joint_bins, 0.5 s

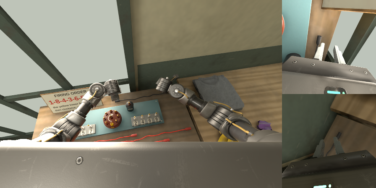R joints 31 19 -57 86 -8 -81 -77, 588 -177 113, 52 -24 -82, -61 -78 -16, 30. L joints 21 13 -31 86 -40 -84 -4, 536 187 85, 34 16 -93, 90 24 37, 31. Torso joints 919. Base. Head 0 60. Camera 117 0 818, 50 0 -87, 0 -100 0

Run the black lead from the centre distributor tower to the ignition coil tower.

134 98 149 69 142 108 146 71 140 98 157 78 114 100 103 72 128 128 128 128 128 128
